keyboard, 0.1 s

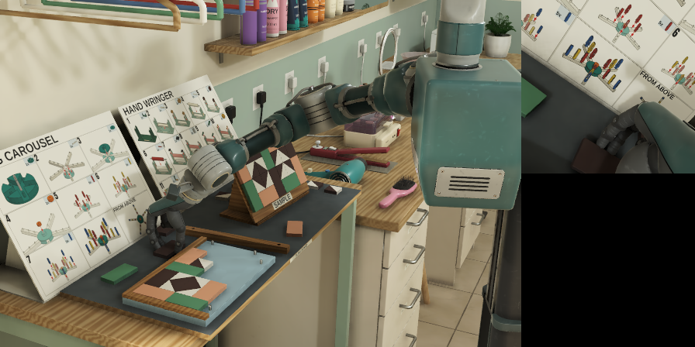R -199 702 1472, -1 100 0, -87 -1 50, 31, tips 14 16 124, 24 62 126, 6 63 125, -10 41 62, -21 40 56. Base. Camera 1609, 0 34 94, 100 -1 0

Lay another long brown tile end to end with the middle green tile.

> x15 ring 0 0 -1
